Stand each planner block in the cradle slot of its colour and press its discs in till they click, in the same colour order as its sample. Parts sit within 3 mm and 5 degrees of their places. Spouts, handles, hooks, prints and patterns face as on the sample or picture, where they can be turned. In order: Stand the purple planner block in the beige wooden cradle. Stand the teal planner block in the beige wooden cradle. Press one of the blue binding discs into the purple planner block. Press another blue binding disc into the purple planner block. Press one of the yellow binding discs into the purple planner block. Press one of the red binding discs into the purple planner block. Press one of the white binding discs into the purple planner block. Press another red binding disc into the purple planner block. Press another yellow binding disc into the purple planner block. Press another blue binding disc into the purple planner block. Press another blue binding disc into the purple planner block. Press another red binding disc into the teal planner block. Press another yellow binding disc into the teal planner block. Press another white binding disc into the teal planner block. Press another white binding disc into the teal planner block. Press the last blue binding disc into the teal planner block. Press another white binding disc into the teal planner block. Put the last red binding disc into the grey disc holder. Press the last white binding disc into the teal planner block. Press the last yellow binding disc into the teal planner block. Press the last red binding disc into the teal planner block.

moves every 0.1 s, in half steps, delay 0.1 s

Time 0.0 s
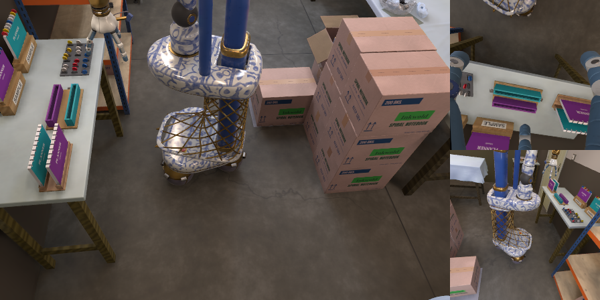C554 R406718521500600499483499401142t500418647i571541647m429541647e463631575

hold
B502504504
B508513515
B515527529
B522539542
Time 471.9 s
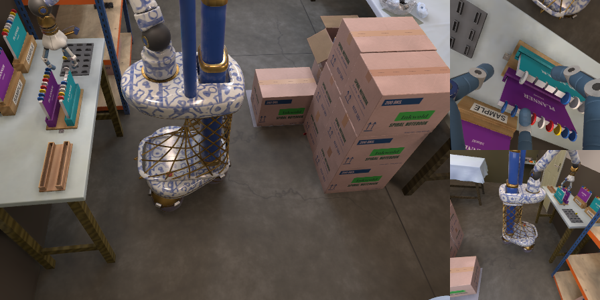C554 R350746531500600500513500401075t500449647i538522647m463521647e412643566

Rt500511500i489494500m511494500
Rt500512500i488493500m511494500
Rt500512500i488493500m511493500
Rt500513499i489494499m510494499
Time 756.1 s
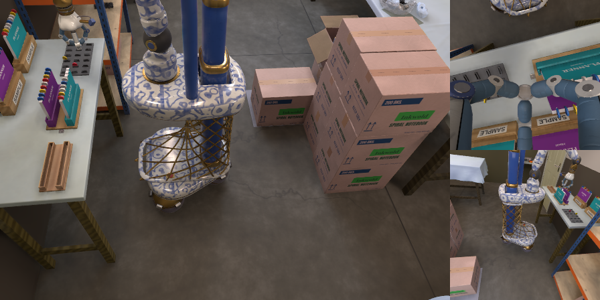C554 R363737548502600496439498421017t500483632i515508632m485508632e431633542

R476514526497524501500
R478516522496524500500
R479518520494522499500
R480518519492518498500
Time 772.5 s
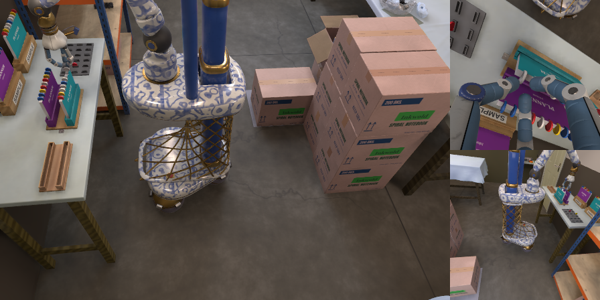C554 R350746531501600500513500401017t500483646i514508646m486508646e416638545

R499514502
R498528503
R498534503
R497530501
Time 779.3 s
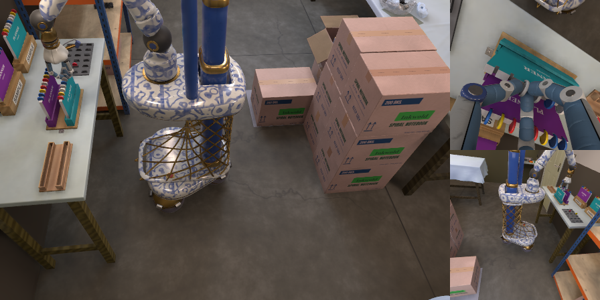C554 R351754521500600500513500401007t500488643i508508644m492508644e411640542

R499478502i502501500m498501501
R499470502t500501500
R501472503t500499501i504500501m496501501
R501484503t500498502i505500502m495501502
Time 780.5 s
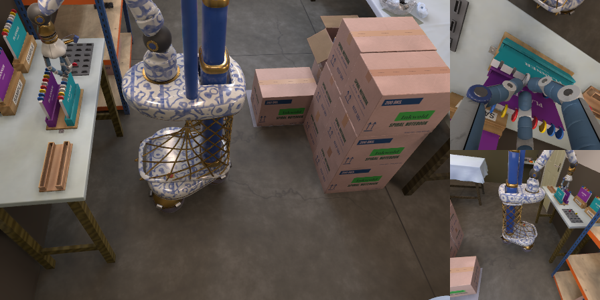C554 R351748521500600500513500401007t500489647i510506647m490506647e415638542

Rt500506500i495497500m505497500
Rt500504498i495497497m505497497
Rt500508496i490494494m510494494
R500506500t500506497i493496496m507496496
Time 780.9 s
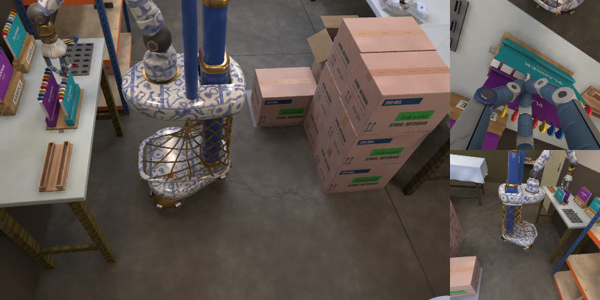C554 R351748521500600500513500401000t500493647i507504647m493504647e415638542

R500510500
R499512502
R499510502i494496497m506496497
R499512502
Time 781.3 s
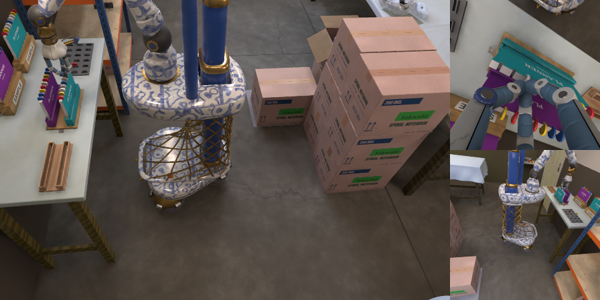C554 R351749521500600500513500401000t500494647i507504647m494504647e414638542

R499518502
R499522502t500505498i494497497m506497497
R501526503t500507496i490495495m509495495
R500524504501500498500
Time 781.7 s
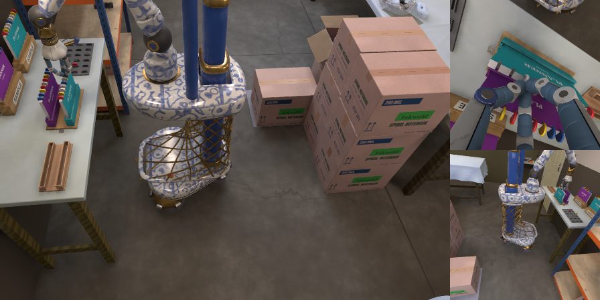C554 R351750521499600500513500401000t500494647i508505648m494504647e413639542

Rt500506497i491493495
hold
hold
R502522501
R502524501
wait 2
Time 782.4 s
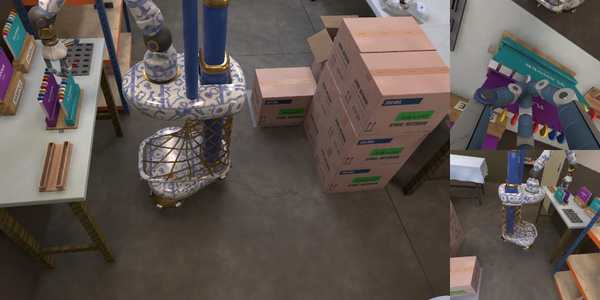C554 R351751521499600500513500401000t500496645i506506647m493505647e413639542

R503512502t500502499i496496498m505497498
R503502502t500500501i500499500m501500500
R502500501t500499500i501500500m499500500
R499496502t500498500i502501500m499501500
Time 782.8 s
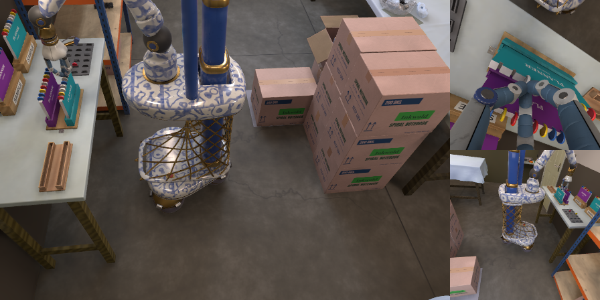C554 R351750521500600500513500401000t500495646i506507648m492505648e413639542

R499482502t500497499i502501499m498501499
R498470508t500497500i503501500m497502500
R486482536500504500500t500491501i507503500m493504500
R471508566500508500500t500490501i508502500m494503500
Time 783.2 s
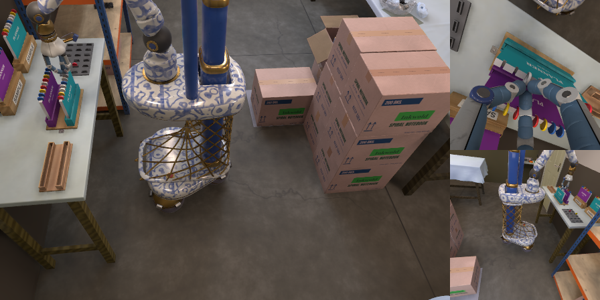C554 R351746522500600500513500401005t500492646i509508647m490507647e415638542

R462530587500510500500
R459536592500512500500
R457540595500512500500
R457542595500512500500t500499500
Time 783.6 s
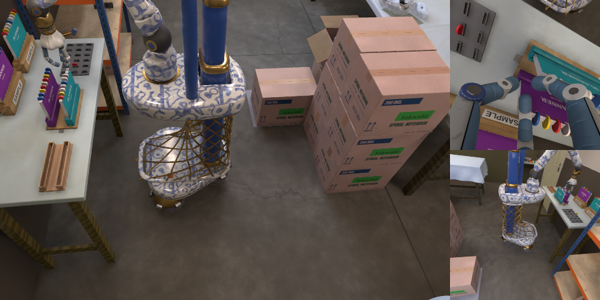C554 R343752540500600500505500400019t500483646i516510647m485509647e409641548

R459544596502512501500
R461544593502512501500i500499499
R459544592502512501500
R458544593502512501500
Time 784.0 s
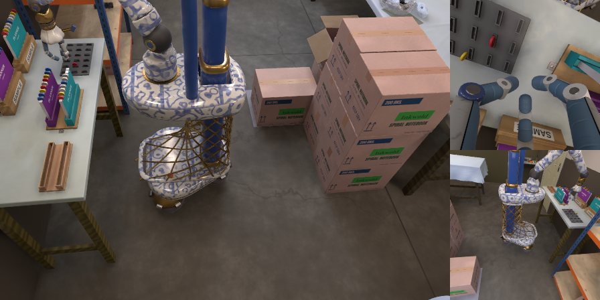C554 R334761560501600500496500400020t500482646i516509647m485509647e400648557

R458544593501512503500
R461544593501512503500
R463542585502510501500
R467540573502510501500
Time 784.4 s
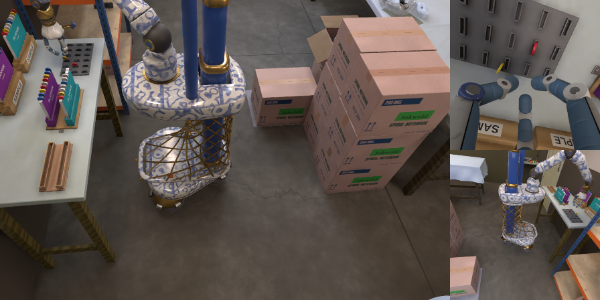C554 R326771580501600500488500401020t500482646i516509646m485509647e392659567

R478538547
R489534524
R496520507
R499508502
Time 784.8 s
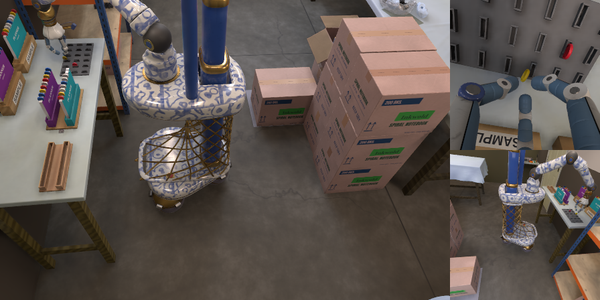C554 R322778589501600500484500401020t500482646i516509646m485509647e387668572

hold
hold
R500512496500504500500
R500526496500508500500
R500534496
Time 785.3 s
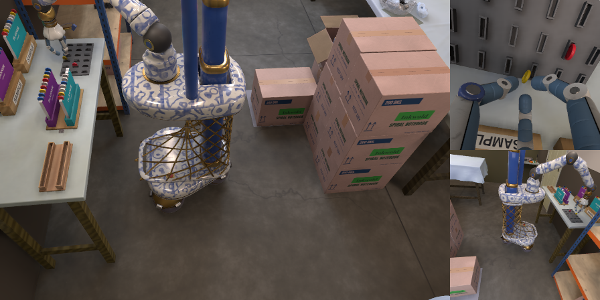C554 R322779588500600500483500401020t500482646i516509646m485509647e386669572

R501532498
R501520498
hold
hold
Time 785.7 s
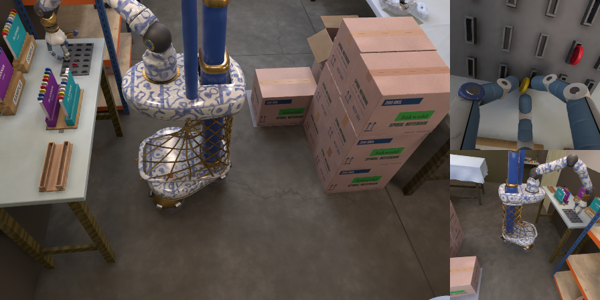C554 R322785588500600500481500402020t500482646i516509646m485509647e384672573

Rt500502500i498499500m503498499
Rt500504500i496498500m505497499
Rt500504500
Rt500504500i496498500m504497500
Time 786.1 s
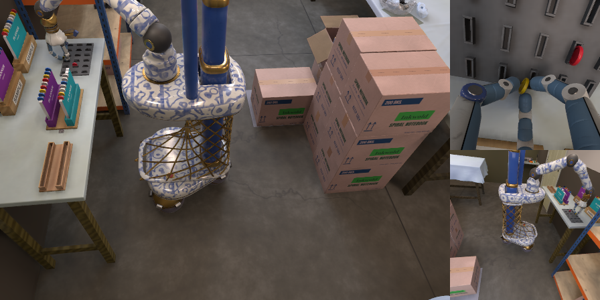C554 R322786588500600500481500402014t500485646i514508646m488508646e384672573

Rt500504500i496498500m504497500
Rt500504500i496498500
Rt500499500i496498500m504497500
Rt500506497i493495496m508495495
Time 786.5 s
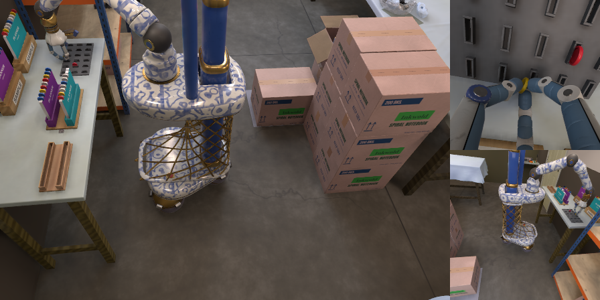C554 R322786588500600500481500402007t500488647i510506647m491505647e384672573

Rt500519489i479487484m522487483
Rt500530480i469482471m532481469
R500496500t500531477i469481468m532480467
R500482500i468480467m533480466
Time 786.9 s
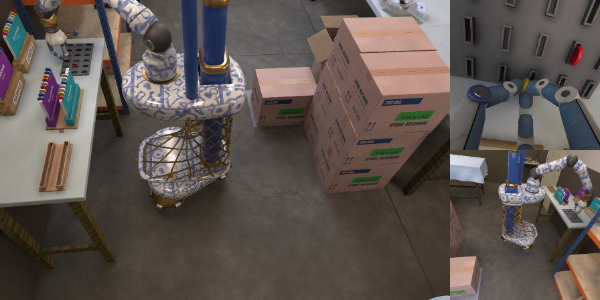C554 R322786588500600500481500402000t500490645i506505644m495504645e384672573

R501462498t500529479
R508438486
R516422468500498500500
R527426441500492500500
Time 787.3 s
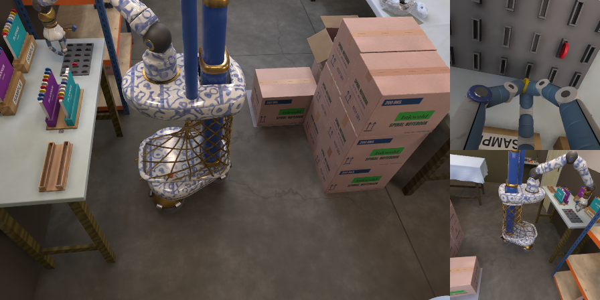C554 R323776586500600500481500402000t500491645i506505644m496505645e387668571

R537442420500486500500
R542452407498484499500
R544454403498484499500
R545454406499486497500
